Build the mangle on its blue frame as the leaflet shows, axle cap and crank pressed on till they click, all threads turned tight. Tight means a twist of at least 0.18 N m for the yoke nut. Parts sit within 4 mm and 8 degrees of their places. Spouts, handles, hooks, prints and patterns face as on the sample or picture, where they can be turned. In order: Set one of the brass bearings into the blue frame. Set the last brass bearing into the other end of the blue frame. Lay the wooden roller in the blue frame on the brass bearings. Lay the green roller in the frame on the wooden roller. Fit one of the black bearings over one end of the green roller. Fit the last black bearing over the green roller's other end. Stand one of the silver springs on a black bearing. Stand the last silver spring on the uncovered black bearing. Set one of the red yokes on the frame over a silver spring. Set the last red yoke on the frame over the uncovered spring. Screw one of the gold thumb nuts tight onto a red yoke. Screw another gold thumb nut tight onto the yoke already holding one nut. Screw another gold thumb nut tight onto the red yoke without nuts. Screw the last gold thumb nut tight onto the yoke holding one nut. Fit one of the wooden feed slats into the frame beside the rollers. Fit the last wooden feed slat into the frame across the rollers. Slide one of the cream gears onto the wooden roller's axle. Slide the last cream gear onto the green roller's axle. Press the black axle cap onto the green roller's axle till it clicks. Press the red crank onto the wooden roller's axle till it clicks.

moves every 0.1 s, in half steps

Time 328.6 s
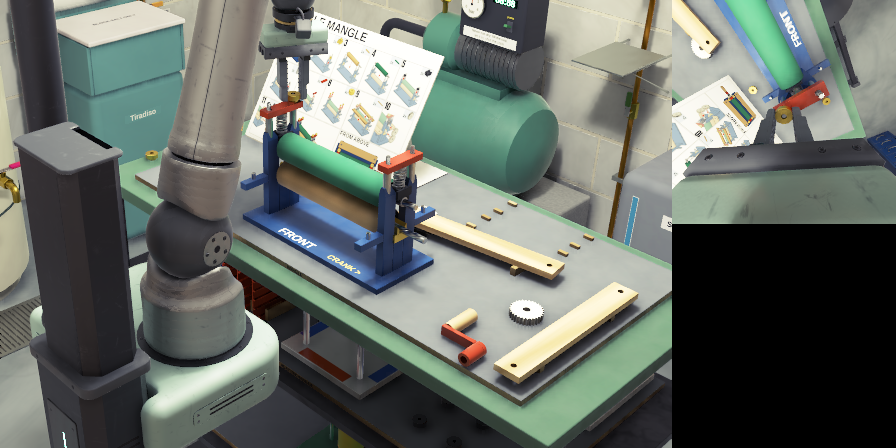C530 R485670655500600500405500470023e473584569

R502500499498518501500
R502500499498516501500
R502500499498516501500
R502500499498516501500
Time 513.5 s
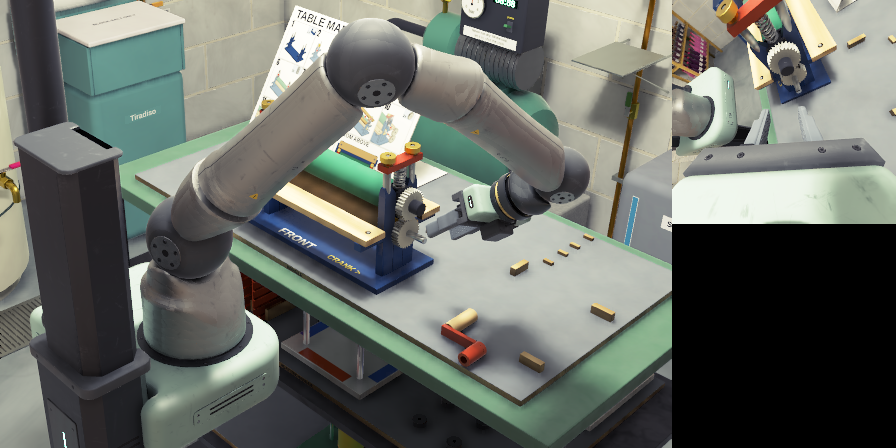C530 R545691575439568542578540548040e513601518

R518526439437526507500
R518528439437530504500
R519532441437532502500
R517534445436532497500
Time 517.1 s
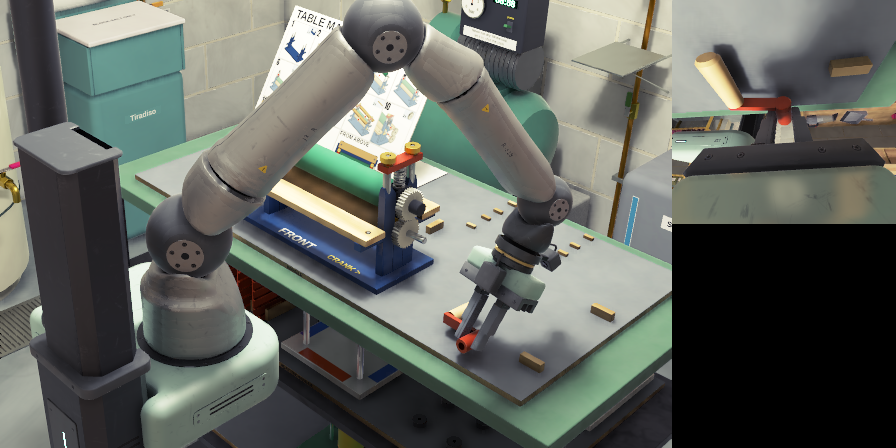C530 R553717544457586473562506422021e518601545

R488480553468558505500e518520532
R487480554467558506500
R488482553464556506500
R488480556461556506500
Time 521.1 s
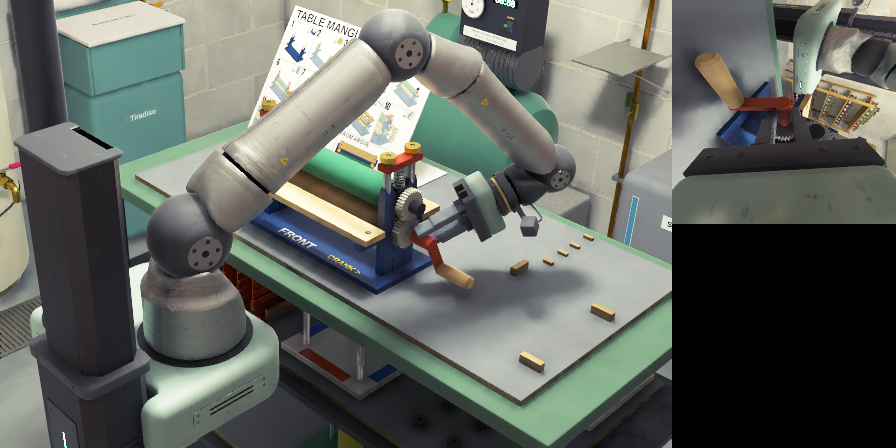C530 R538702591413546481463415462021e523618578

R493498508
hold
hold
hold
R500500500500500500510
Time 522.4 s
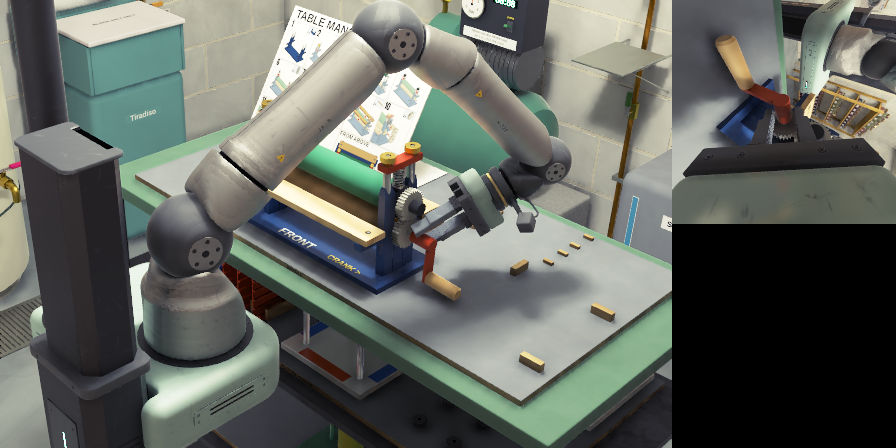C530 R537702592418555485456422455028e520613576

R502502499524500473500
R503500497526500474500
R503500497526500474500
R503500497524500473500
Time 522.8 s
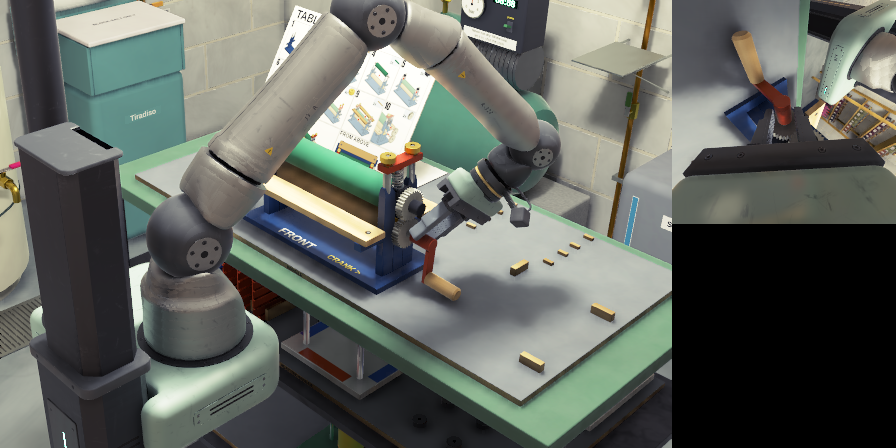C530 R538703591431572497443442442028e512603570

R503500497524500473500
R505500496526502474500
R505500496522502477500
R503500497513500484500
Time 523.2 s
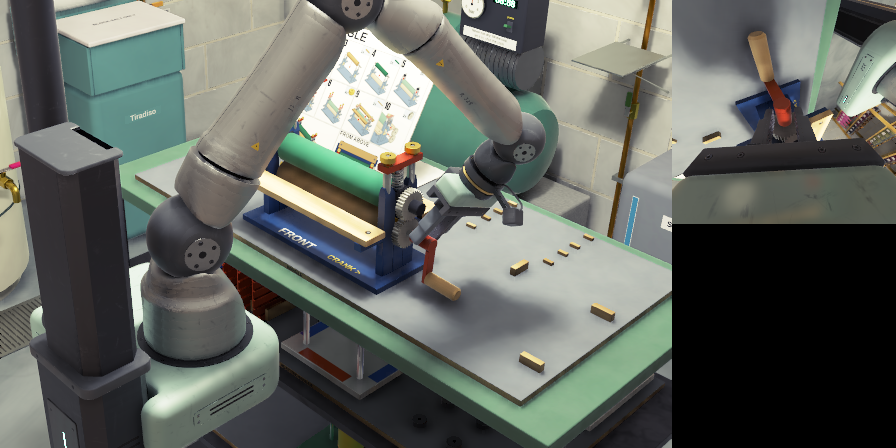C530 R539703590446583512433466434028e505595563

hold
hold
hold
hold
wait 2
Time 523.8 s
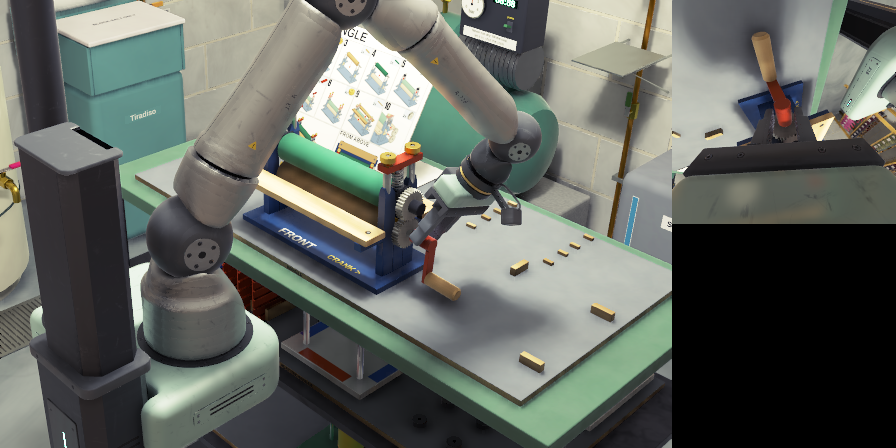C530 R539703590448584514433469433028e504594562

R500500500500500500472
hold
hold
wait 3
R495500504498500501500
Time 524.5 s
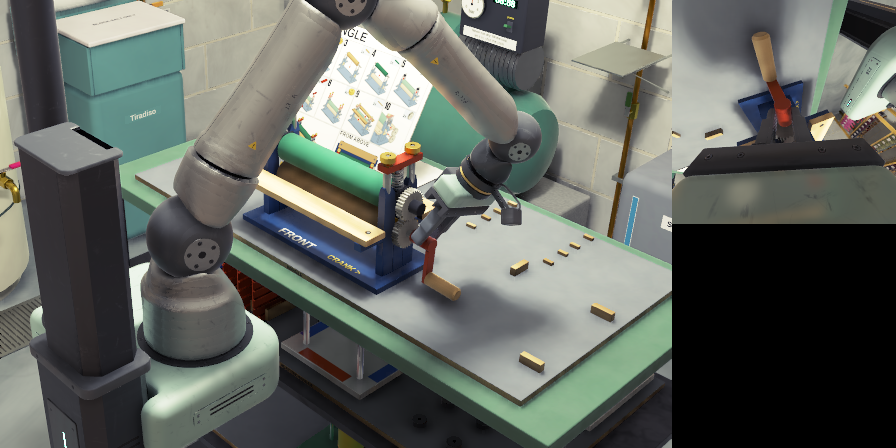C530 R539703590448584513433469433021e504594562

R493500508494500502500
R492500509493500503500
R493500508494500502500
R492500506494500502500
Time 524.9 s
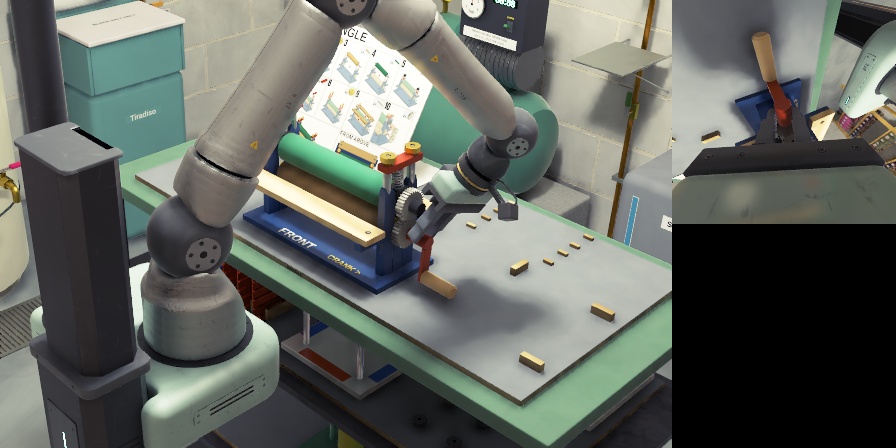C530 R537703592447584509433465435021e504595564

R491500508493500501500
hold
R497500505
hold
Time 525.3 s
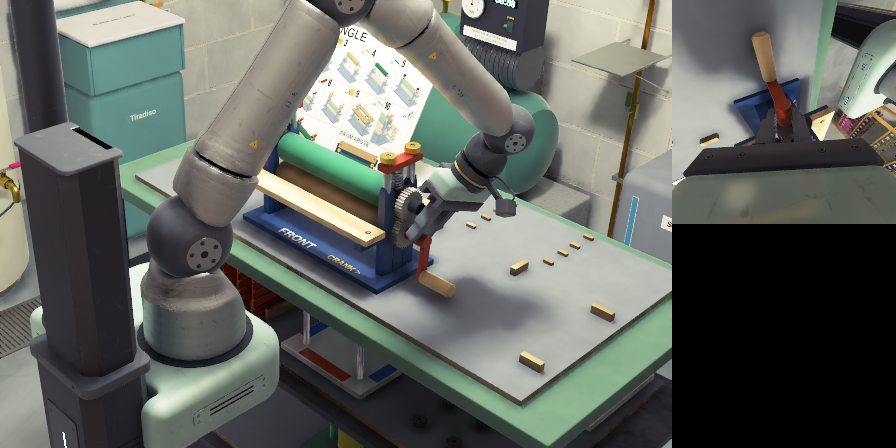C530 R537703592447585506433463436021e503594565

hold
R501500502
R503500497
R505500496
hold
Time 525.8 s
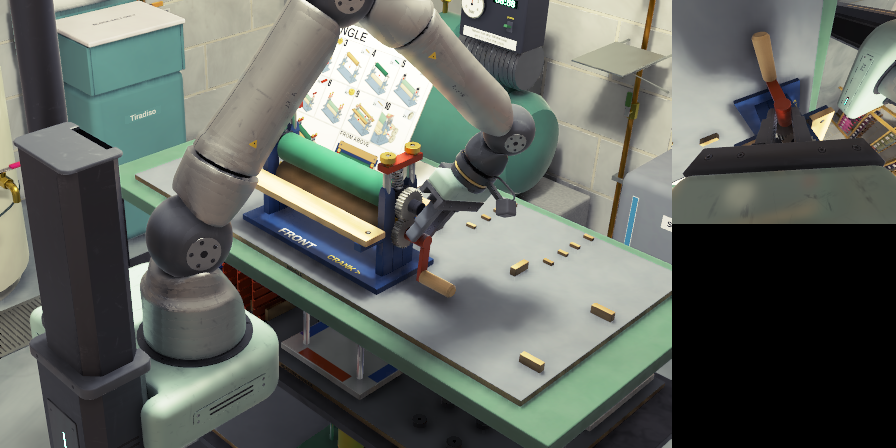C530 R537703592447584506433463436021e503595565

hold
hold
R503500497
R505500496
hold
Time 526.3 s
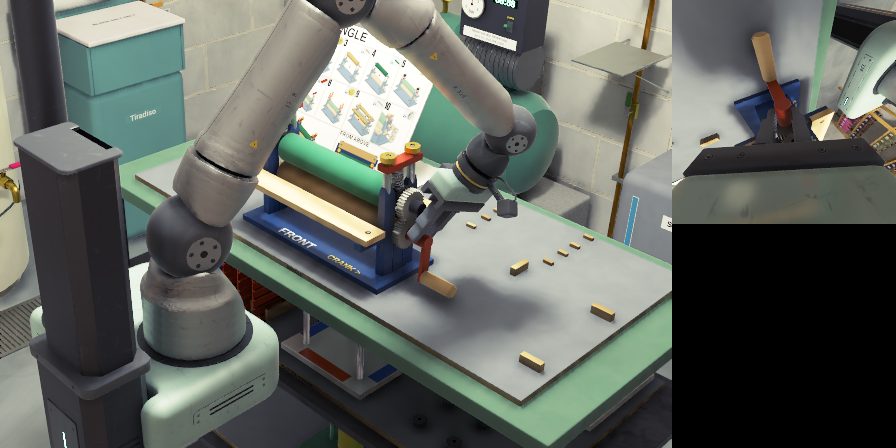C530 R537703592447584506433463436021e503595565

hold
hold
R503500497501502502513
hold
hold
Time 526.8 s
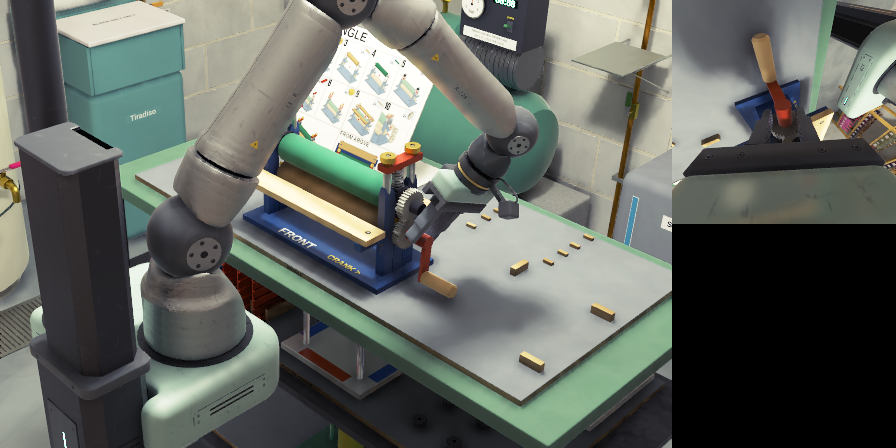C530 R538703591446584507433462436034e504595565

hold
hold
hold
R510486500
R522468498502498499500
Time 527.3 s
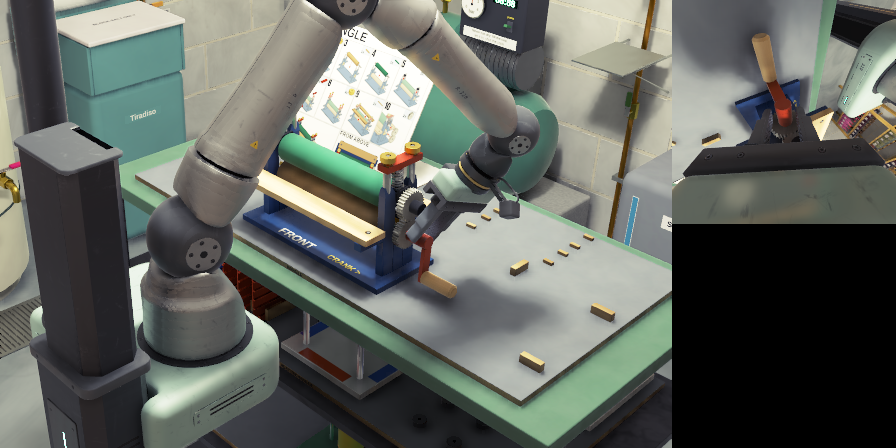C530 R539701591446584507433463436034e504595564

R528450500503490497500
R529436507508480494500
R529418523516464487500
R526404536522446482500
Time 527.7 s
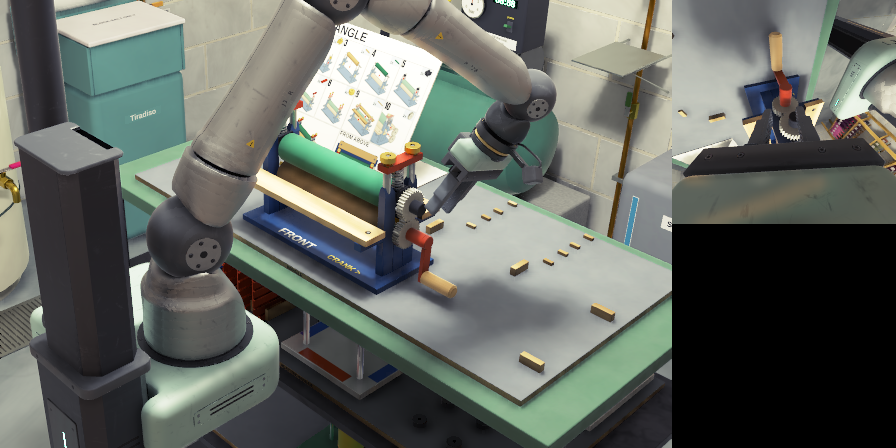C530 R545687593450587505443471423034e500592563

R517400553522438482500
R503408564520436484500
R483424575519436485500
R463442586517434483500
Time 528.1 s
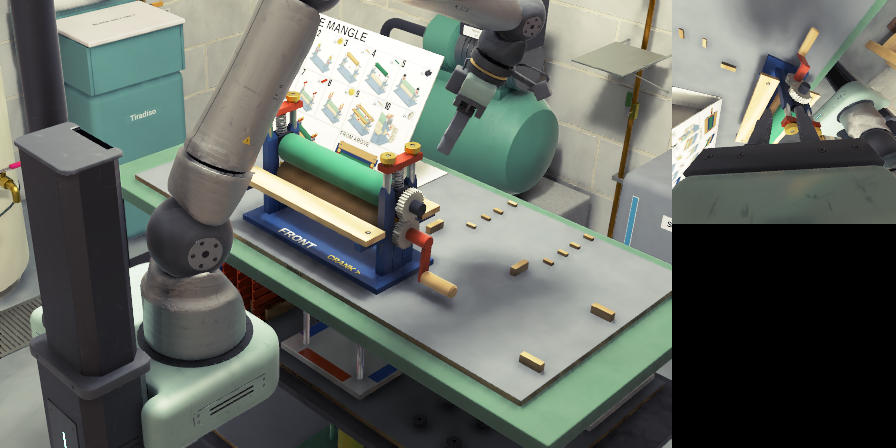C530 R546667607461592497484490402034e494589563

R443470589516434485500
R428496583513434487500
R418520571510434490500
R414538559508434491500
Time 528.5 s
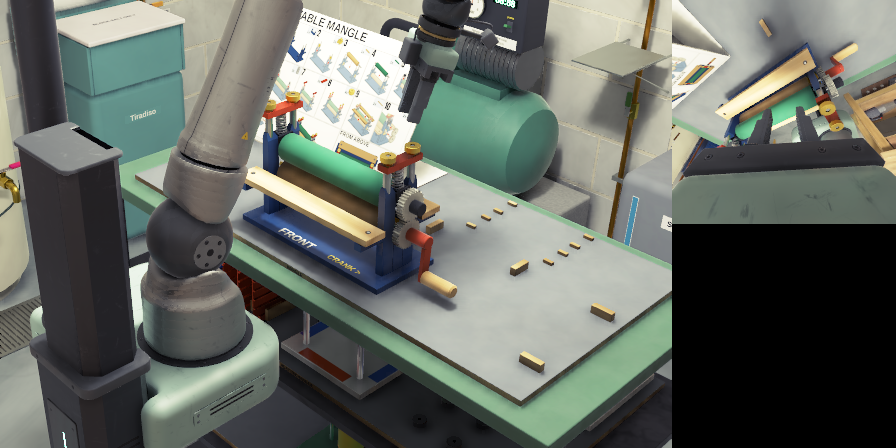C530 R530665625474596490534500406034e486587566

R420544541507440492500
R433544525505452493500e483492501
R456534515503466495500
R472522507502478499500
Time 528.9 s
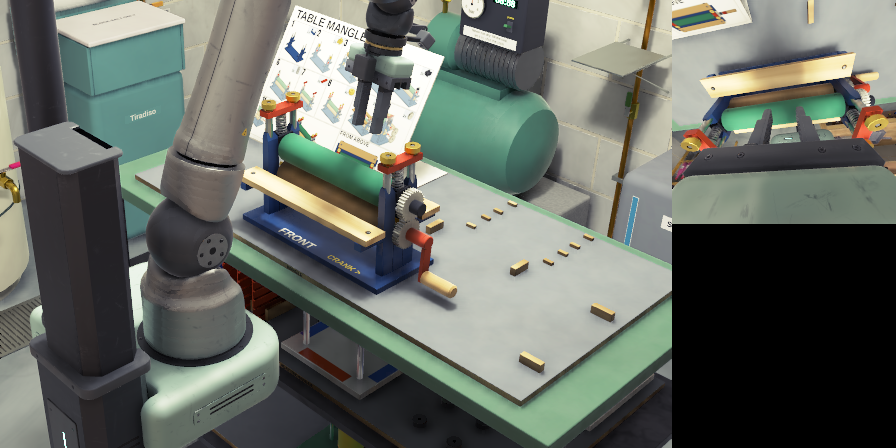C530 R516674632484598486567500426034e481585567

R485512504500488500500
hold
hold
hold
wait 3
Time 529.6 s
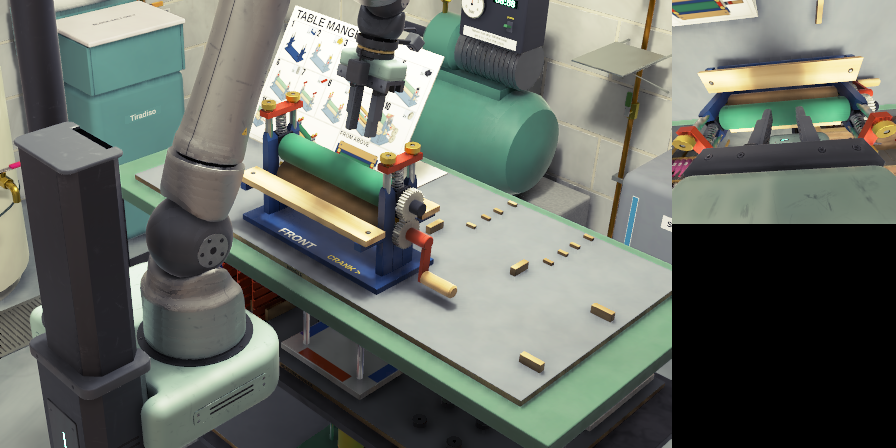C530 R514675632485598485571500429034e481585568

R486508488500500500466
R470516475
R459520468
R459522468
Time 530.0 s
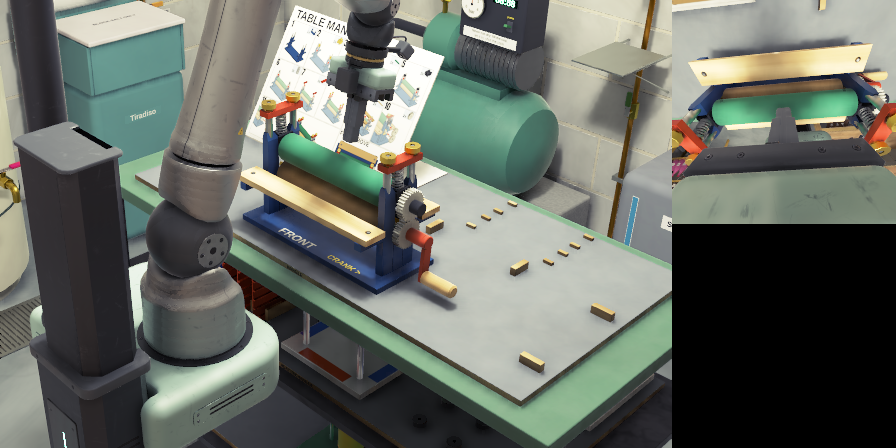C530 R509678628485598485571500429000e477583565

R466520473
R474514480
R486512488
R495512497
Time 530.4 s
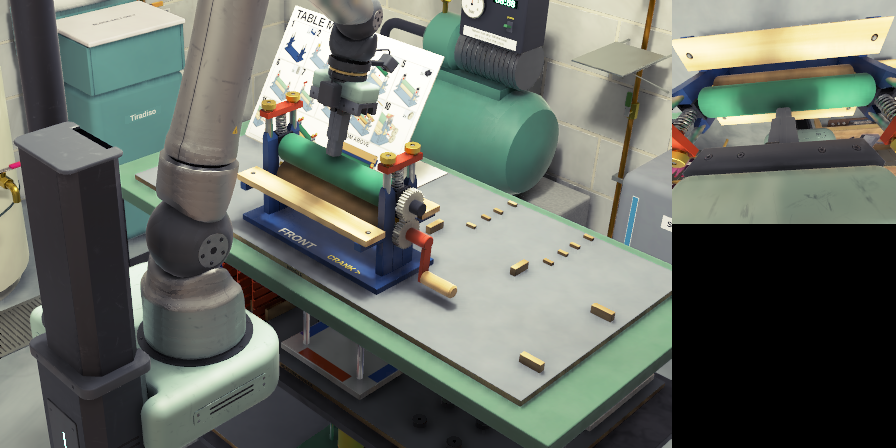C530 R503682623485598485571500429000e474582562

R499508498
R497504497
R496504495
R496504495
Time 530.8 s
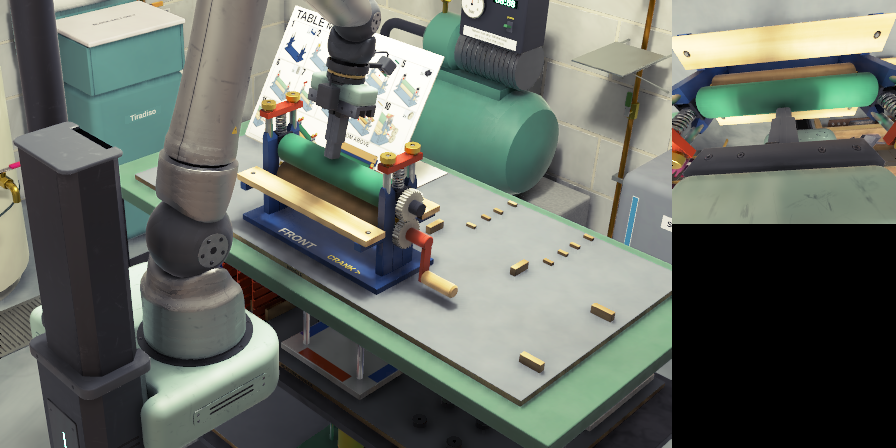C530 R502683623485598485571500429000e474582561

R496504495
hold
R497504497
hold
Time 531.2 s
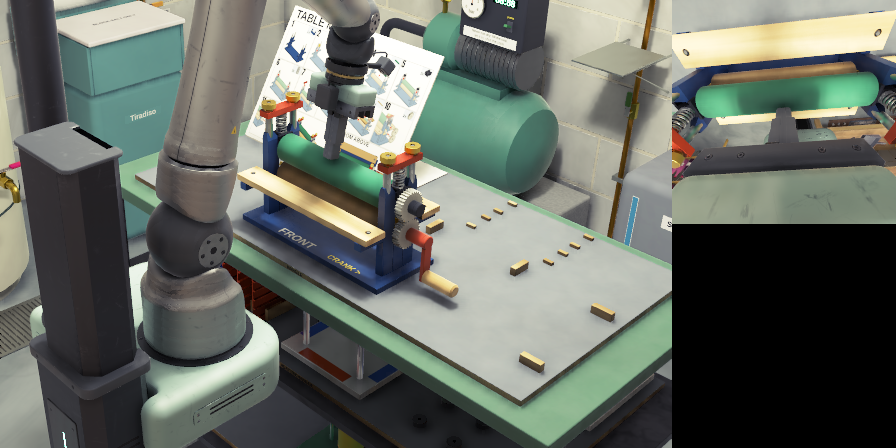C530 R502683622485598485571500429000e473581561

R500504500
R501504502
R503504503
R504504502
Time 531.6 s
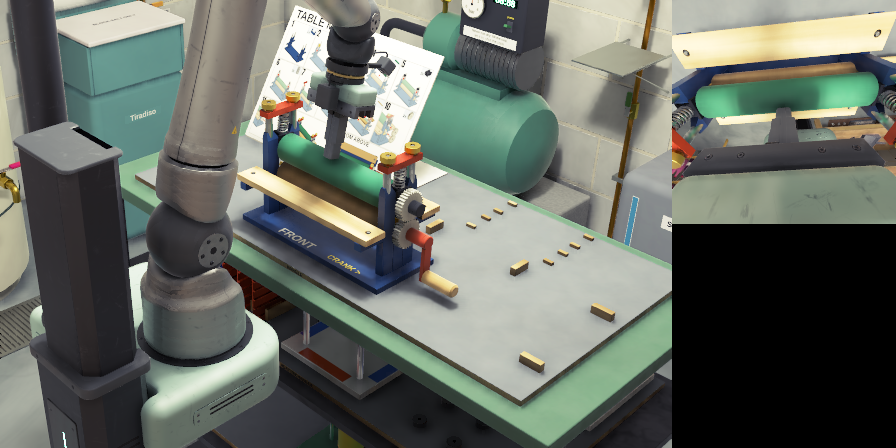C530 R502683623485598485571500429000e474582561

hold
R501504502
R501502502
R501500502
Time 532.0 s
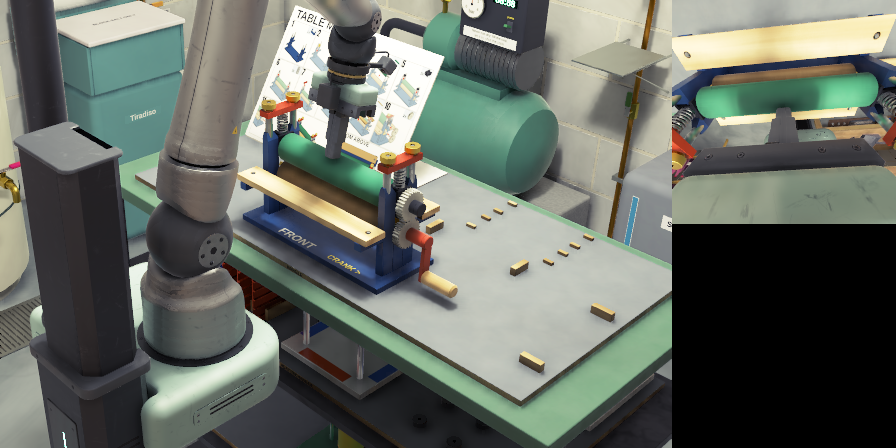C530 R502683623485598485571500429000e474582562

R500496500
R500492500
hold
hold
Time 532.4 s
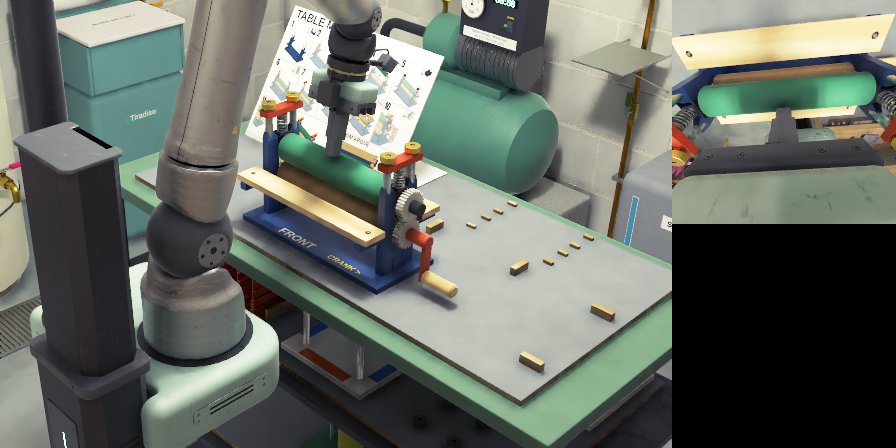C530 R502682623485598485571500429000e474582561

hold
R500498500
hold
hold
hold
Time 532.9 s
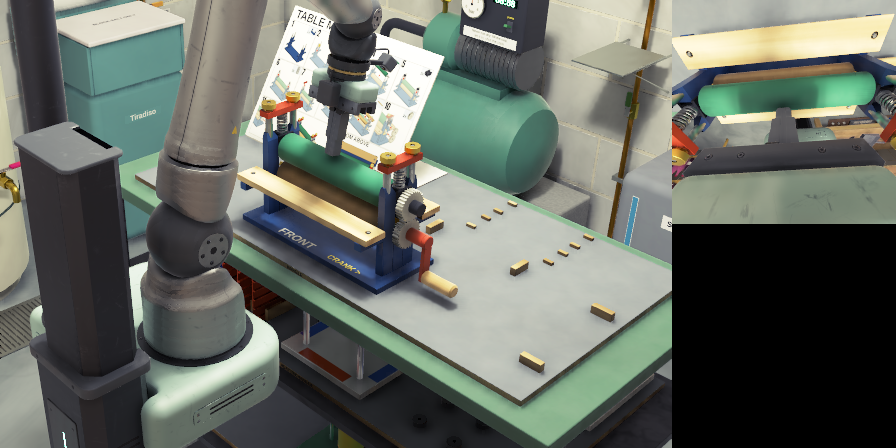C530 R502681623485598485571500429000e473582561

R500484500502500499540
R500464500502500499540
R500444500500500500538
R503428500
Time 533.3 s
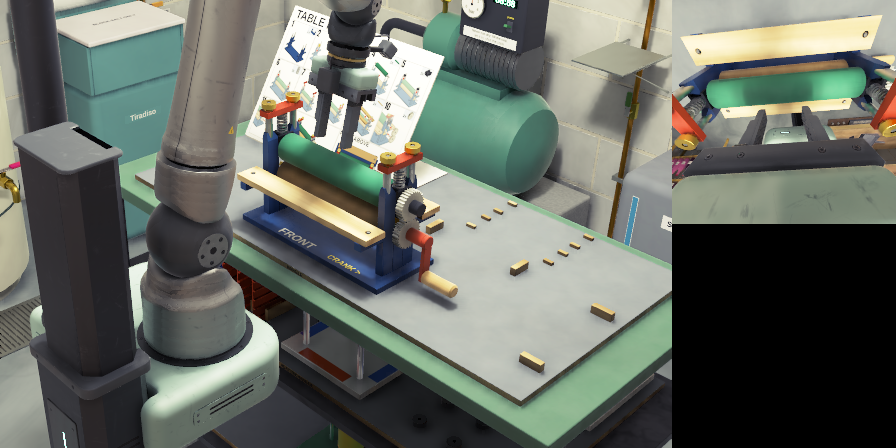C530 R502674623486598486571500429050e471581559

R503418500
R500418500
R500430500
R500442500
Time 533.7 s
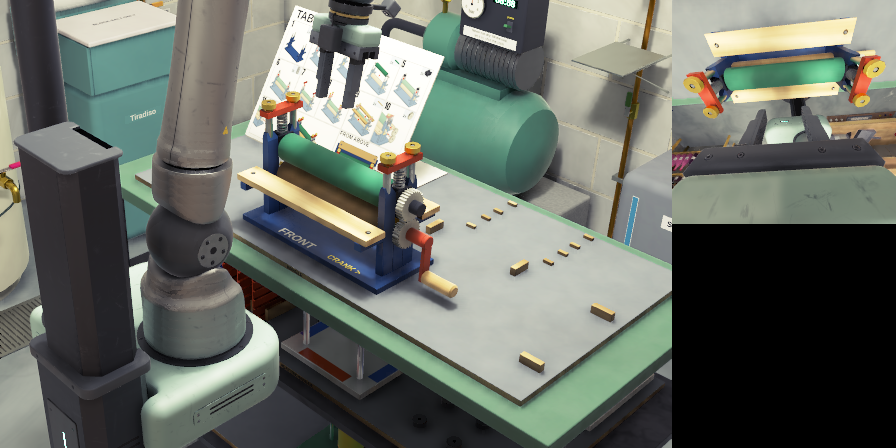C530 R503657623486598486571500429050e467579555

R500458500
R500474500
R500488500
R500496500
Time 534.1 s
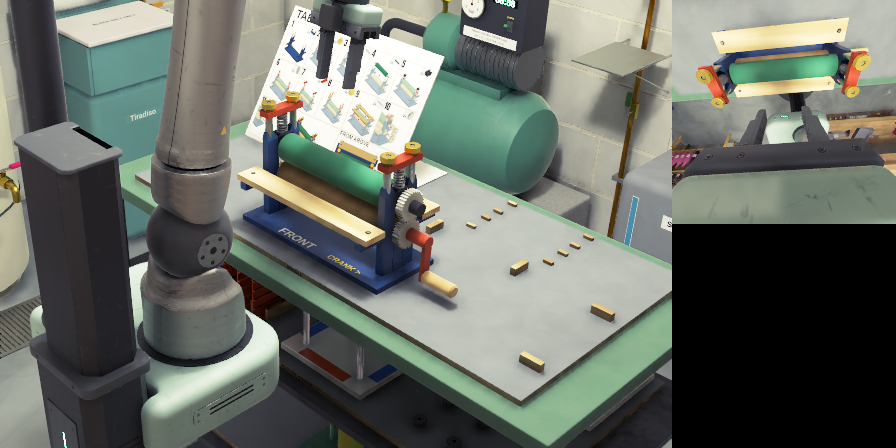C530 R503650623486598485571500429050e466579554

hold
hold
hold
hold
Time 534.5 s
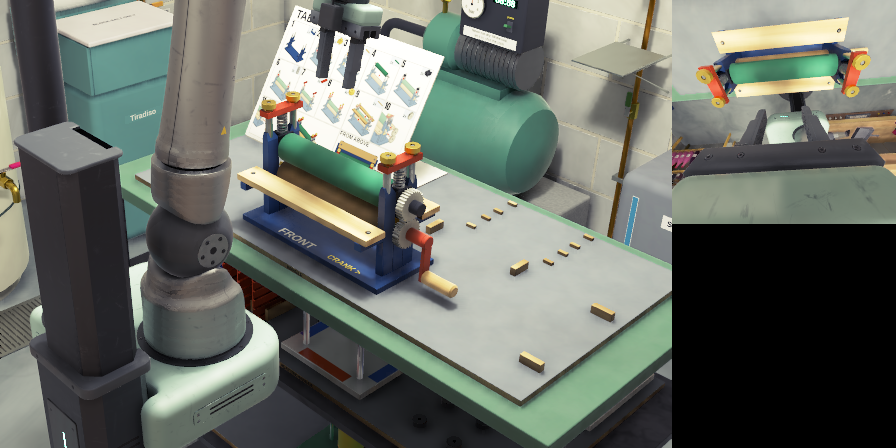C530 R503650623485598485571500429050e466579554

hold
hold
hold
hold
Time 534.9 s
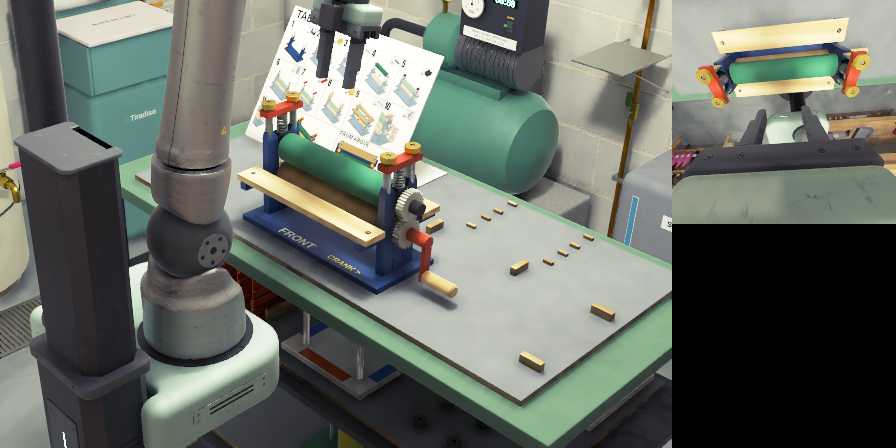C530 R503650623485598485571500429050e466579554

done
